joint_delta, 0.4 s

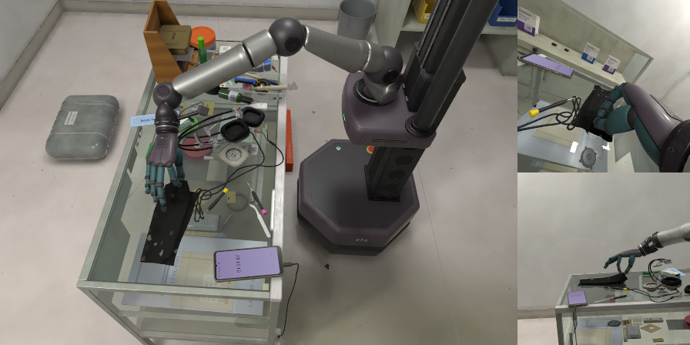R joints -17 65 12 42 54 65 -82, 634 422 800, -17 41 -90, 11 91 39, 37, tips 21 33 125, 20 45 119, 4 123 122, -14 121 116, -35 111 98. Torso joints 470. Camera 385 966 1631, 3 -58 -81, -100 -6 0

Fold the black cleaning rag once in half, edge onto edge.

R483394475663560344558497t500502500i500498499m500500500r500500500l500500500
